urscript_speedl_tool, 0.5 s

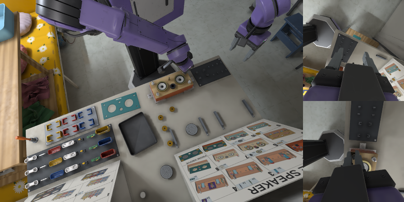R 92 615 393, 25 95 18, 58 0 -81, 13. L 314 543 415, 0 100 0, 58 0 -81, 63. Base. Camera 685, -10 93 36, 99 11 0

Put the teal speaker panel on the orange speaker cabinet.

speedl(in_tool([0.008, -0.001, -0.031, 0.00, 0.00, 0.00]), a=5) # right
rq_move(180) # right
speedl(in_tool([0.000, 0.000, 0.000, 0.00, 0.00, 0.00]), a=5) # left
rq_move(84) # left
set_base([0.000, 0.000, 0.000])
